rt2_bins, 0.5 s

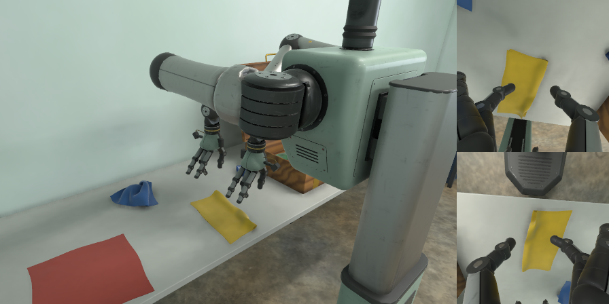R 339 -2 148, 0 1 -100, -15 99 1, 59, tips 0 -39 145, 23 102 129, 0 37 146, -23 102 129. L 552 11 148, -2 0 -100, 13 -99 0, 59, tips 0 39 145, 23 -103 129, 0 -38 147, -23 -103 129. Base. Camera -296 643 684, 70 -59 -41, -64 -77 2

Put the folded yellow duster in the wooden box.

0 145 118 121 131 125 192 129 128 127 128 128 128 128 128 128 128 128 128 128 110 158 120 129 132 191 130 128 129 128 128 128 128 128 127 128 128 128 128 128 128 128
